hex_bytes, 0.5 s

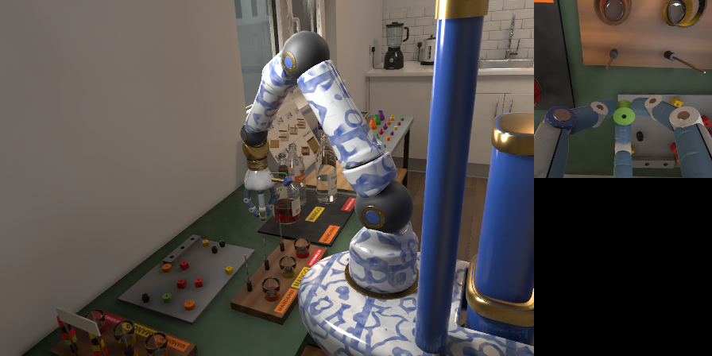R -65 550 1028, -1 100 1, -83 0 -56, 18, tips 0 -16 146, 16 9 146, -14 8 146. Base. Camera 707, -4 39 92, 100 9 0

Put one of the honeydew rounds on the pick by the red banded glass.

90C68C7367EE80D872F96800800800800800800800800800800800800
